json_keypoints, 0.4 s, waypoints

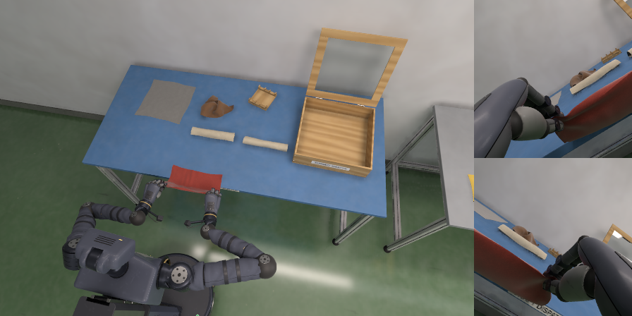R 492 -220 931, 68 11 -72, 72 7 69, 0, tips 15 40 125, 21 53 126, 4 52 126, -13 47 122, -28 49 109. L 490 34 932, 69 -12 -71, -71 7 -70, 0, tips 16 -41 126, 23 -53 127, 4 -49 127, -12 -47 122, -28 -49 110. Base. Camera -5 -507 2341, 45 12 -88, 20 -98 -4
{"right": {"points": [409.9, -234.0, 1017.6, 484.9, -220.9, 924.3, 499.3, -219.6, 938.1], "thumb": [14.8, 39.6, 125.2], "index": [21.2, 52.7, 126.3], "middle": [4.0, 52.2, 126.4], "ring": [-12.9, 47.4, 121.9], "little": [-27.9, 48.8, 109.1]}, "left": {"points": [407.7, 48.2, 1017.3, 483.3, 34.7, 924.6, 497.5, 33.3, 938.5], "thumb": [15.7, -41.1, 125.9], "index": [23.3, -53.2, 126.5], "middle": [3.9, -49.3, 126.5], "ring": [-12.4, -47.2, 122.0], "little": [-27.9, -48.8, 109.5]}, "base": [0.0, 0.0, 0.000]}

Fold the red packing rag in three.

{"right": {"points": [438.1, -235.8, 1035.5, 499.2, -222.1, 932.6, 515.5, -220.8, 944.5], "thumb": [16.8, 60.8, 117.0], "index": [19.8, 39.6, 121.5], "middle": [4.6, 44.6, 122.5], "little": [-27.9, 48.7, 109.1]}, "left": {"points": [437.0, 47.6, 1036.7, 498.4, 34.5, 934.0, 514.8, 33.0, 946.0], "thumb": [17.0, -64.3, 117.1], "index": [20.3, -39.4, 121.2], "middle": [4.6, -41.9, 122.5]}}
